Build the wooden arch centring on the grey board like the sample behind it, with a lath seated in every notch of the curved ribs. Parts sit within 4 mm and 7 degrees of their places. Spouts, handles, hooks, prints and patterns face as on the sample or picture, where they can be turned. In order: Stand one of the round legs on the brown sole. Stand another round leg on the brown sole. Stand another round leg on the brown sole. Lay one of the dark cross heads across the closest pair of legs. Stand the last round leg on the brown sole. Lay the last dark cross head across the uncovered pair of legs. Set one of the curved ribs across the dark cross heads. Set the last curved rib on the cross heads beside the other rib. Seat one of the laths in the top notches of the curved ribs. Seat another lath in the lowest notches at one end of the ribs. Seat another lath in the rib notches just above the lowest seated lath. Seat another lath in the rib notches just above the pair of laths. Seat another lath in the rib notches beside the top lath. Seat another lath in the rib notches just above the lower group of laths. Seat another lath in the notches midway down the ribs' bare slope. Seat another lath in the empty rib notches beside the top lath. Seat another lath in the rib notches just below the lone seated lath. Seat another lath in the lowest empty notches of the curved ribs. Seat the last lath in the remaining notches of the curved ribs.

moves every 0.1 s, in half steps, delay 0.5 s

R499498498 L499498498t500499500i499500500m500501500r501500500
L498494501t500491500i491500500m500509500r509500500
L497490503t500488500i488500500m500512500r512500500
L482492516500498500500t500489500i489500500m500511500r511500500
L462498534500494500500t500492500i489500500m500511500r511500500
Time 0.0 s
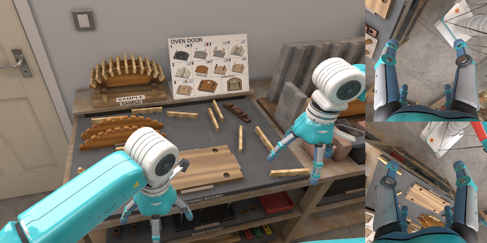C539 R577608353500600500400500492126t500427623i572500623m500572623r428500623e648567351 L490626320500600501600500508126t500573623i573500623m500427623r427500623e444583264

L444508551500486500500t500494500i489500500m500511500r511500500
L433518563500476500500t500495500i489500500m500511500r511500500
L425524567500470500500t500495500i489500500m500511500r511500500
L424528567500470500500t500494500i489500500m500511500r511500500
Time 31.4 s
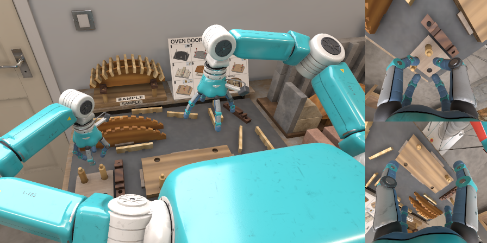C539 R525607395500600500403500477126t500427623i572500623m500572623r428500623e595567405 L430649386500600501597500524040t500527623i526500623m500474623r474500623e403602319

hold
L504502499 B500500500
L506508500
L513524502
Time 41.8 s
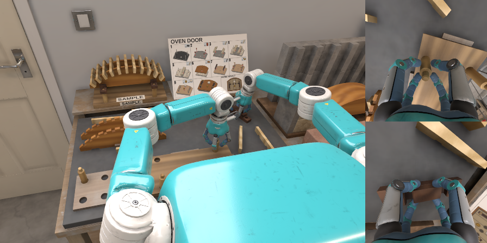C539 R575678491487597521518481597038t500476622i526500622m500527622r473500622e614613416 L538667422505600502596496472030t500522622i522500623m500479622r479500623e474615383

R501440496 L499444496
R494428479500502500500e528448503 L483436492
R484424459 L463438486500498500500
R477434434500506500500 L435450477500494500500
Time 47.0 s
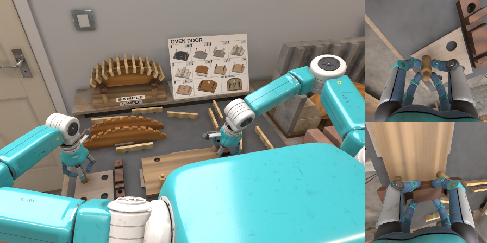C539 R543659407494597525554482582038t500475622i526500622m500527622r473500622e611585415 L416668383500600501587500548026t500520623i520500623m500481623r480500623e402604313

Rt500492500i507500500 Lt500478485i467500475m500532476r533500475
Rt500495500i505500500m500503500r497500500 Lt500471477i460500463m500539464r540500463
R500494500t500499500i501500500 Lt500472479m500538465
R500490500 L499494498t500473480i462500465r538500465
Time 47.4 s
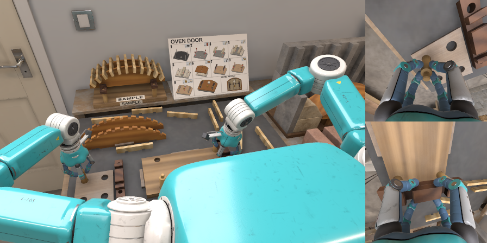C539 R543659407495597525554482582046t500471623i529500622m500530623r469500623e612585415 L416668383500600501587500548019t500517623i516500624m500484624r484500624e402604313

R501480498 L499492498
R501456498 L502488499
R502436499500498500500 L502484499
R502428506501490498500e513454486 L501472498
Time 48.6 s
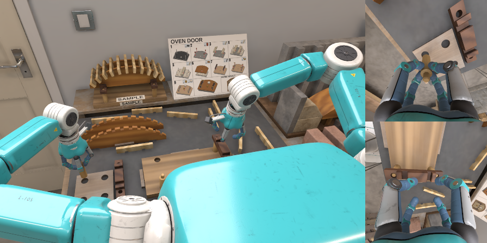C539 R543640409494597525539479590045t500471623i530500623m500530623r470500623e615575411 L418657384499600502588500548015t500515622i514500622m500486622r486500622e402601312

R500494529502464491500t500496502i505500503m500506503r494500503 L605500539500526500500
R502496529504462491500 L605506539500526500500
R500498529504462491500 L604510537500526500500
R500500529504462491500 L602514536500524500500
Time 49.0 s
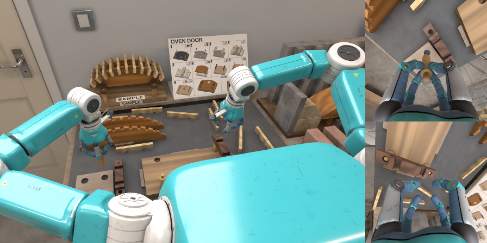C539 R543636416495597525511476596028t500479621i521500620m500520621r480500620e617575411 L437650391499600502594500534015t500515622i514500622m500486622r486500622e404602324

R500502529502462491500 L595518535502524499500
R500502529502462491500 L579522529502518499500
R499502527503462489500 L557522519500512500500
R499504527503462489500 L531518508
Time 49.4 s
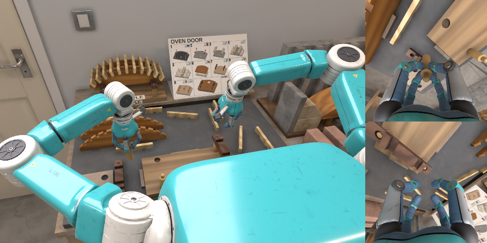C539 R544636422495597525482475595035t500476623i524500623m500524623r476500623e618576412 L459651400499600501599500515015t500515622i514500622m500486622r486500622e411608343

R499506527504464491500 L509512502
R499506527502464491500
R501506527502462491500e494504502 L499500498
R501506527504462491500
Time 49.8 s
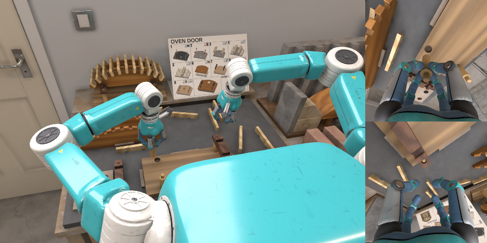C539 R544637429494597524455476586037t500475623i525500623m500525623r475500623e618578412 L478656407499600501600501500015t500515622i514500622m500486622r486500622e423612359

R501506527504462491500
R499508527502462491500
R500508529502462491500
R499508527504462491500
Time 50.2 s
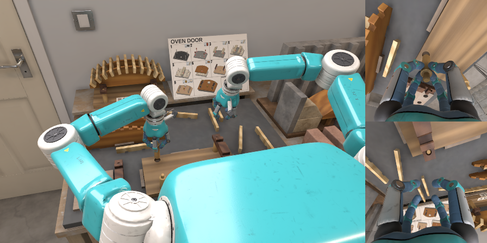C539 R544639435495597524431479570037t500475623i525500623m500525623r475500623e617581413 L481658408499600501600501499015t500515622i514500622m500486622r486500622e426614361

R499508525504464491500
R501508525503464489500
R501510527503462489500
R501510527502462491500
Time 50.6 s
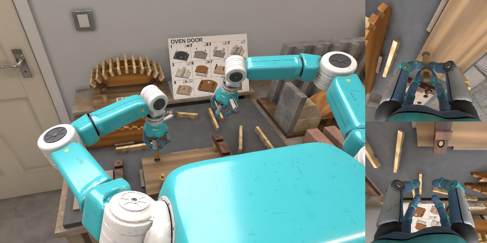C539 R544641442495597524413484547037t500475623i525500623m500525623r475500623e617582414 L481659408500600501600501499015t500515622i514500622m500486622r486500622e426614361

R501510527502464491500
R499510525504462491500
R499512525504462491500e488506501
R501512525502462491500
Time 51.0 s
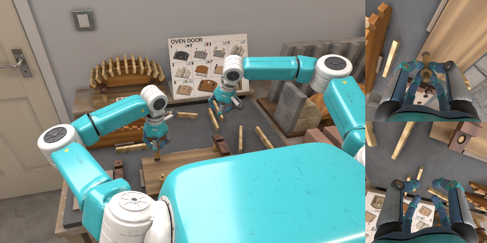C539 R544643448496597525403490521037t500475623i525500623m500525623r475500623e615585414 L481659408500600501600500499015t500515622i514500622m500486622r486500622e426614361

R501510527502462491500
R501512525504464491500
R499512525504464491500
R499512525501462489500
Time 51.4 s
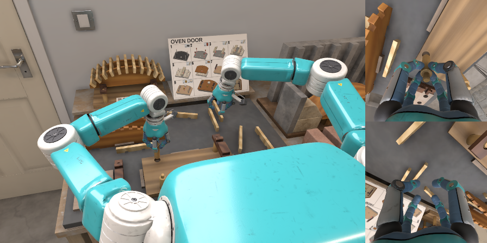C539 R544646454495597525400497492037t500475623i525500623m500525623r475500623e614588415 L481659408500600501600500499015t500515622i514500622m500486622r486500622e426614361

R501512525501462489500
R500514523504462491500
R501514525504462491500
R501514525502462491500
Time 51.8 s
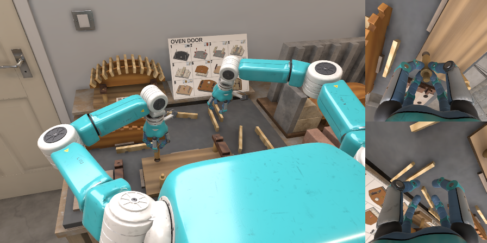C539 R544650460495597525406504466037t500475623i525500623m500525623r475500623e611590415 L481659408500600501600501499015t500515622i514500622m500486622r486500622e426614361

R500514523502464491500
R500518523502468491500
R500518521502474493500
R500516515503484495500
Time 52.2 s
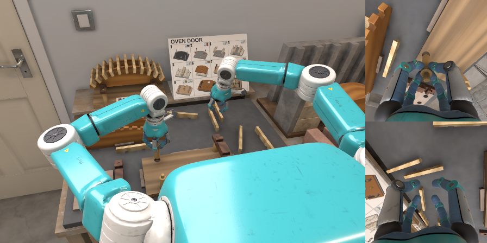C539 R544653466496597525420512441037t500475623i525500623m500525623r475500623e608594416 L481659408500600501600501499015t500515622i514500622m500486622r486500622e426614361

R500512506
R501506502
hold
hold
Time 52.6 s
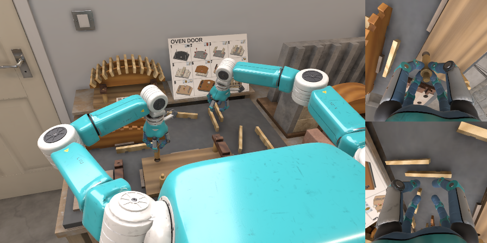C539 R544657471496597524439517423037t500475623i525500623m500525623r475500623e605598416 L481659408500600501600501499015t500515622i514500622m500486622r486500622e426614361

hold
hold
R501496498 L500504500
L500512500499502498500
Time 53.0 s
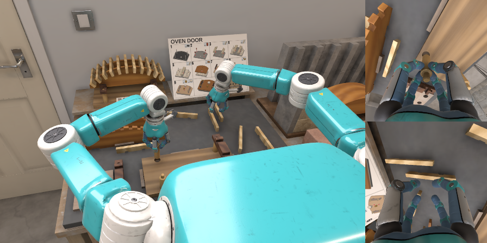C539 R544660473496597525443518420037t500475623i525500623m500525623r475500623e603600416 L481659408500600501600500499015t500515622i514500622m500486622r486500622e426614361

L499522498
L499526498
L499524498
L499520498
L499524498
L499528498
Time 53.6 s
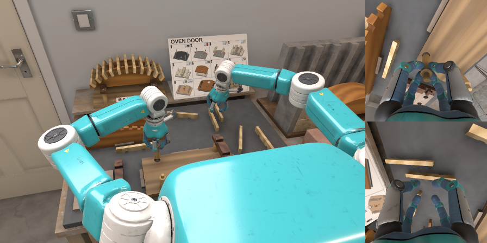C539 R544660473496597525443518420037t500475623i525500623m500525623r475500623e603600416 L481660408500600501600500498015t500515622i514500622m500486622r486500622e426615361

L499528496
L499524496
L499522496
hold
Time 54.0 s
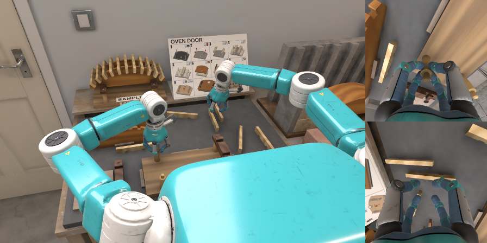C539 R544660473496597525443518420037t500475623i525500623m500525623r475500623e603600416 L480665408500600501600500498015t500515622i514500622m500487622r486500622e425618360

L499514498
L499508496t500479486i469500477m500531477r531500477
L499504496t500492496i488500494m500512494r512500494
L499500498t500501500i501500500m500499500r499500500
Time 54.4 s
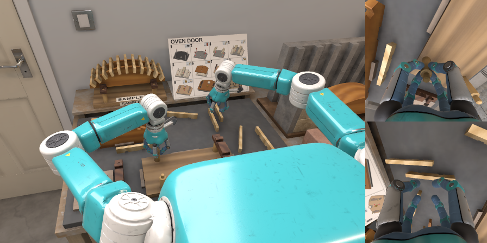C539 R544660473496597525443518420037t500475623i525500623m500525623r475500623e603600416 L480667408500600502600500498015t500514622i514500622m500487621r486500622e425619360

L499500498t500502500i501500500m500498500r499500500
Lt500503500i502500500m500498500r498500500
Lt500503500i503500500m500497500r497500500
hold
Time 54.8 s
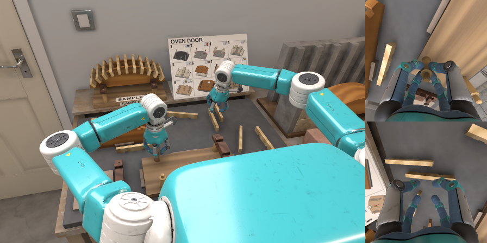C539 R544660473496597525443518420037t500475623i525500623m500525623r475500623e603600416 L480667408500600502600500498015t500515622i514500622m500487622r486500622e426619360

L501496498i503500500m500497500r497500500
Lt500501500i503500500m500497500r497500500
Lt500502501m500497501
Lt500502501i502500501m500497501r498500501
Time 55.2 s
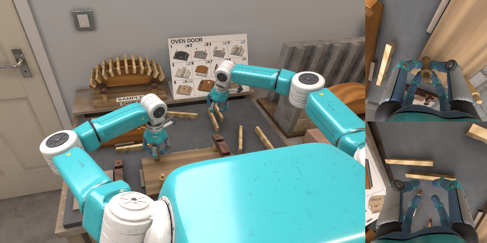C539 R544660473496597525443518420037t500475623i525500623m500525623r475500623e603600416 L480667408500600501600500498021t500518622i517500623m500484622r483500622e426619360

L499496498t500502501r498500501
L499490498i502500500
L499480498i501500500m500499500
L501460498
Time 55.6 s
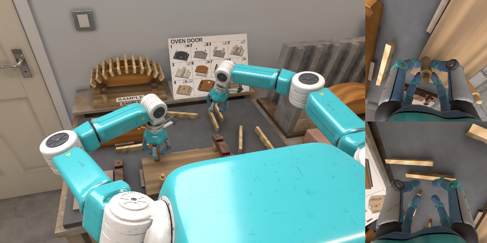C539 R544660473496597525443518420037t500475623i525500623m500525623r475500623e603600416 L480667408500600501600500498027t500521622i521500623m500480622r479500622e426619360

L499440498
L489430491499506504500
L476432482498514507500
L458452468496522509500e474446476
L440476457496528514500t500504500i504500500m500496500r496500500e461450459
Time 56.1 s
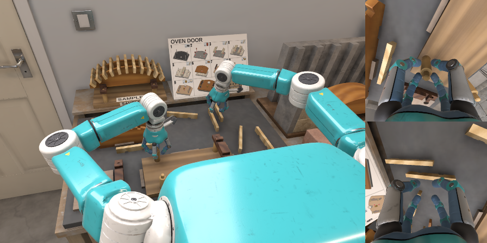C539 R544660473496597525443518420037t500475623i525500623m500525623r475500623e603600416 L480665408500600501600500498031t500522623i522500623m500478623r478500623e425618360

L431498453494532514500t500513500i512500500m500487500r487500500
L430514451492532515500t500516500i516500500m500484500r484500500
L432524453490532515500
L437530455489532513500i507500500
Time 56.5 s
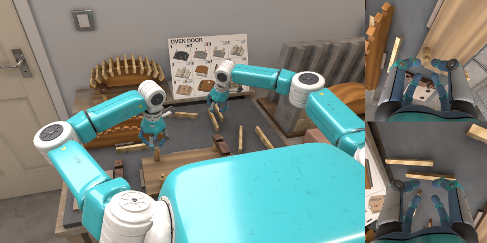C539 R544660473496597525443518420037t500475623i525500623m500525623r475500623e603600416 L478652406498600501600502493031t500522623i523500623m500478623r478500623e424610360

L448532463491526511500
L461530472494520510500
L477524484497512505500
L491516492499504502500
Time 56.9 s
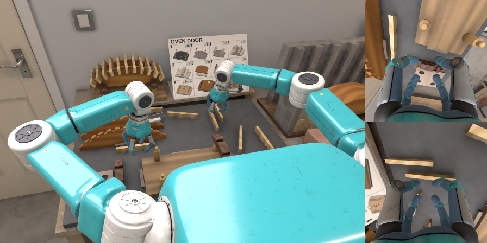C539 R544660473496597525443518420037t500475623i525500623m500525623r475500623e603600416 L464651397487599498595512470052t500533623i532500623m500468623r468500623e416604350

L499506496
hold
hold
hold
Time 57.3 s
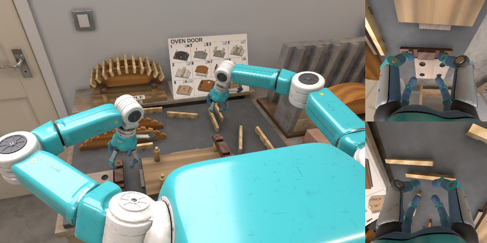C539 R544660473496597525443518420037t500475623i525500623m500525623r475500623e603600416 L452658389478597495586517451065t500539623i538500623m500461623r461500623e411605342

hold
L498506501
L496518499
L491538496500502500500
L487556498
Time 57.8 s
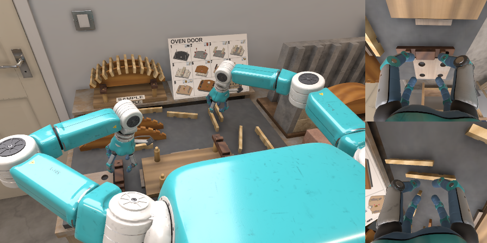C539 R544660473496597525443518420037t500475623i525500623m500525623r475500623e603600416 L450660388476597495585518450065t500539623i539500623m500461623r461500623e410606341

L489560497
L493554498t500496500i496500500m500504500r505500500
L498536499t500495500i495500500m500505500
L499520498t500495500i495500500m500505500r505500500
Lt500495500i495500500m500505500r506500500
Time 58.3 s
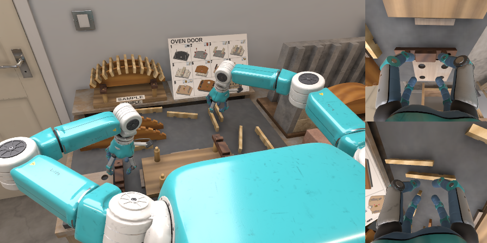C539 R544660473496597525443518420037t500475623i525500623m500525623r475500623e603600416 L449665388476597495584518449065t500539623i539500623m500461623r461500623e410608341

L501500498t500495500i495500500m500505500r506500500
Lt500495500i495500500m500505500r506500500
Lt500495500i495500500m500505500r506500500
Lt500499500i494500500m500505500r501500500
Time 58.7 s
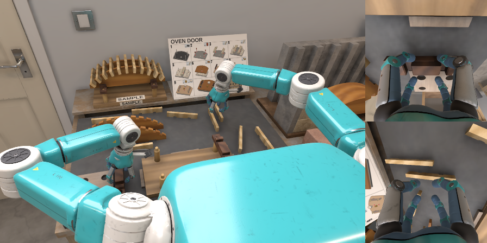C539 R544660473496597525443518420037t500475623i525500623m500525623r475500623e603600416 L447677388476597495584518449059t500536623i536500623m500464623r464500623e410613340

Lt500488496i482500494m500517494r518500493
Lt500475488i467500482m500533482r535500481
Lt500467480i457500468m500542470r543500468
L499496498t500469481m500540473r541500471
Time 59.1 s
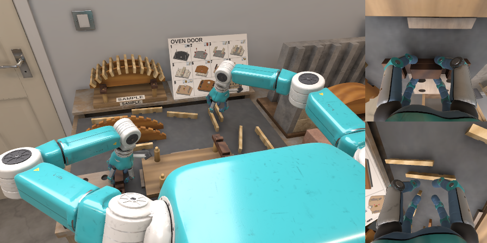C539 R544660473496597525443518420037t500475623i525500623m500525623r475500623e603600416 L447678388476597495584518449048t500530623i531500623m500469623r470500624e410614340

L499492498m500538475r539500473
L500484500t500470482
L502464499
L504442499
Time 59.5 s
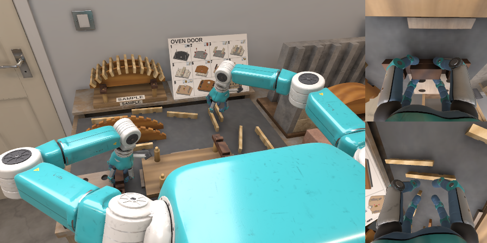C539 R544660473496597525443518420037t500475623i525500623m500525623r475500623e603600416 L448678388476597495584518449041t500527623i528500623m500473622r474500622e410614340

L512422499501500496500
L525412501502500493500
L547416505503500489500
L571430507502500485500
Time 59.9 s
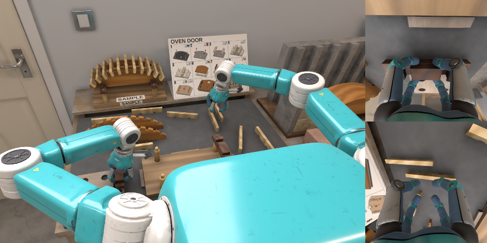C539 R544660473496597525443518420037t500475623i525500623m500525623r475500623e603600416 L447677388476597495584518449039t500526622i527500623m500474621r475500621e410613340

L586446509503502482500e525486543
Re500494500 L592458509504502484500e533488549
L592470509504500484500
L588480510504500484500
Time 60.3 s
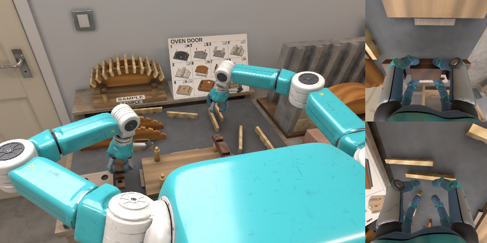C539 R544660473496597525443518420037t500475623i525500623m500525623r475500623e603600416 L450662388479598496585516449039t500526622i527500623m500474621r475500621e410607340

L571496507502500487500
L551506504502500491500
L527512501i458501468m501538476r539501474
L508510498
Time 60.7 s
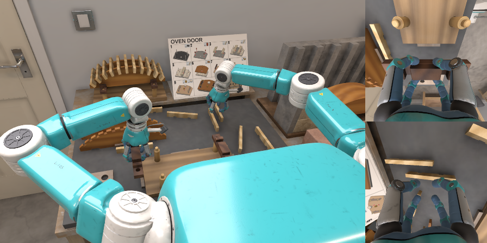C539 R544660473496597525443518420037t500475623i525500623m500525623r475500623e603600416 L468650390490600499585507448039t500526622i527500623m500474621r475500621e415603349

L499504498
hold
hold
hold
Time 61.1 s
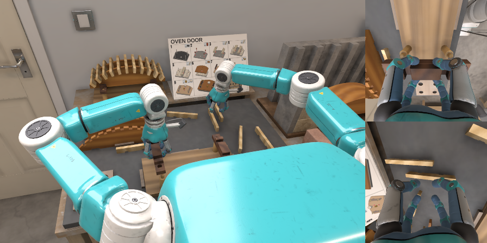C539 R544660473496597525443518420037t500475623i525500623m500525623r475500623e603599416 L483649392500600501586500449039t500526622i527500623m500474621r475500621e421605357

Li458501468m501538476r539501475
Li458501467m501538476r539501474
Li458501467m501538476r539501474
Li458501467m501538476r539501474
Li458501467m501538476r539501475
L501500498501500502500i458501467m501538476r539501475
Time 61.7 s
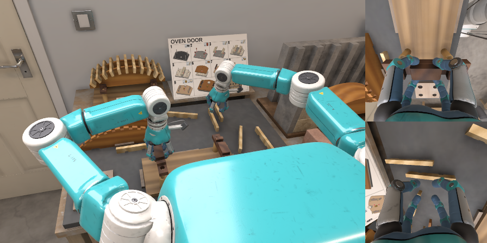C539 R544660473496597525443518420037t500475623i525500623m500525623r475500623e603599416 L484651392500600501586500449039t500526622i527500623m500474621r475500622e421606357

L502504499502502506500i458501467m502538476r539501475
L502508499501502510500i458501467m502538476r539501475
L502512499499502511500i458501467m502538476r539501475
L501514498498500509500i458501467m502538476r539501475
L501516498500500506500i458501467m502538476r539501475
L501516498499500504500i458501467m502538476r539502475
L501516498i458501467m502538477r539502475
L499516498i458501466m502538476r539502475
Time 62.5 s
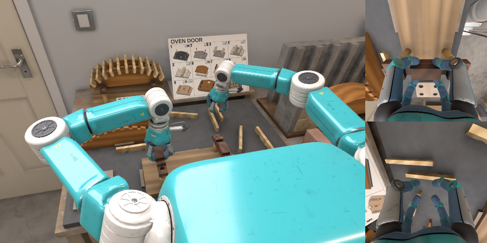C539 R544660473496597525443518420037t500475623i525500623m500525623r475500623e603599416 L484652392496600501585504448039t500526622i527500623m500474621r475500622e423606359

L499518498i458501466m502538476r539502475
L499516498i458501467m502538476r539502475
L499510498t500477487i465501477m502530484r531501483
L499504498t500492497i486501495m501512496r512501496
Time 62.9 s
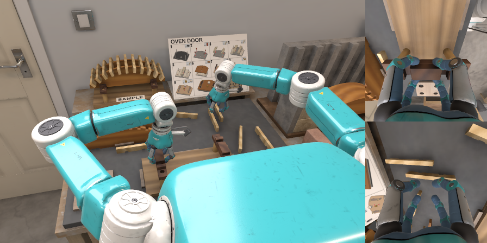C539 R544660473496597525443518420037t500475623i525500623m500525623r475500623e603599416 L485656392491600500585508448039t500526622i527500623m500474621r475500622e425608361

L499500498t500501500i501500500m500500501r500500501
Lt500502500i502500500m500498500r498500500
L501500498t500502500i503500500m500497500r497500500
Lt500503500i504500500m500497500r497500500
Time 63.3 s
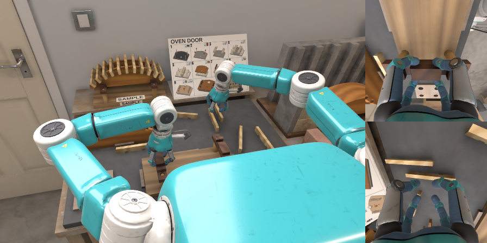C539 R544660473496597525443518420037t500475623i525500623m500525623r475500623e603599416 L484659392491600500585508448039t500526622i527500623m500474621r475500622e425609361

Lt500505500i506500500m500494500r494500500
Lt500506501m500493501r493500501
Lt500503501i503500500m500496501r495500501
L499494498
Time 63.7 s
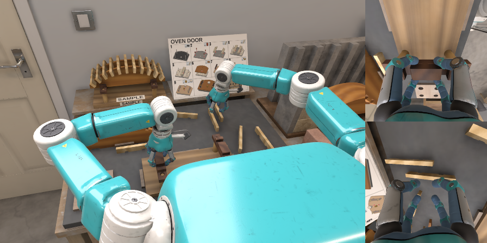C539 R544660473496597525443518420037t500475623i525500623m500525623r475500623e603599416 L484659392491600500585508448045t500529622i529500623m500471622r472500622e425609361

L500490500
L500480500
L501458498
L499434498
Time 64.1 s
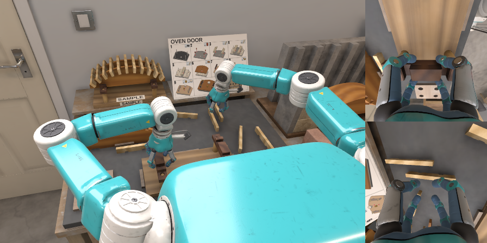C539 R544660473496597525443518420037t500475623i525500623m500525623r475500623e603599416 L485660392491600500585508448056t500535623i535500623m500465622r466500623e425610361

Re500500500 L492418509502492499500e499432496
Re500502500 L485414519502482499500t500495500i496500500m500504500r505500500e497426490
L477430527504472499500t500494500i495500500m500510500e497450490
L471450535504466499500t500494500i495500500m500505500r505500500
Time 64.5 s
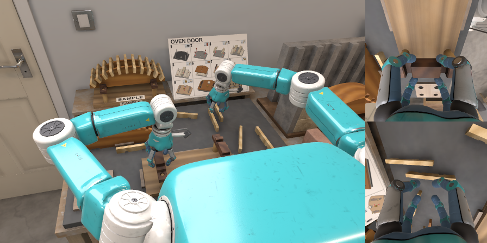C539 R544660473496597525443518420037t500475623i525500623m500525623r475500623e603599416 L484657392491600500585507448057t500535623i535500623m500465623r465500623e425609361

L464466541506462498500t500494500i495500500m500505500r505500500
L463478544506462498500t500496500i495500500m500503500r505500500
L463486546504462499500t500496499i495500499m500505499r505500499
L461490546504462499500t500490496i485500495m500515495r515500495
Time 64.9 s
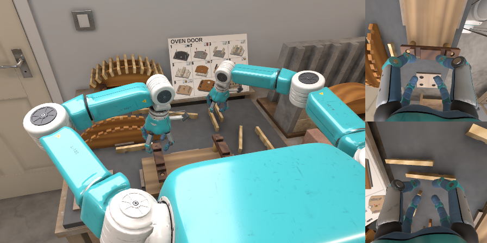C539 R544660473496597525443518420037t500475623i525500623m500525623r475500623e603599416 L482640395492600500589508455053t500533623i534500623m500467623r467500623e424596360

L462494548505462496500t500501500i499500500m500501500r501500500
L462498548505464496500t500503501
L461504546504464499500
L461504546504462499500
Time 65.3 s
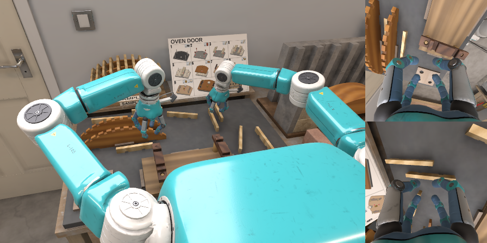C539 R544660473496597525443518420037t500475623i525500623m500525623r475500623e603599416 L475634405493600502598507482040t500526623i528500623m500473623r472500623e423593358

L463506546504462499500
L463508546506462498500
L463510546505464496500
L461512546503464497500
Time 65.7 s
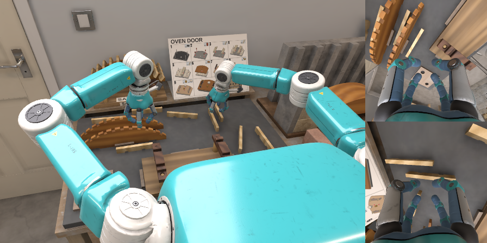C539 R544660473496597525443518420037t500475623i525500623m500525623r475500623e603599416 L466633415495600502599505510035t500525623i524500622m500477622r476500623e424593359

L463512546503462497500
L463512546503462497500
L463514544503462497500
L463516544504462499500
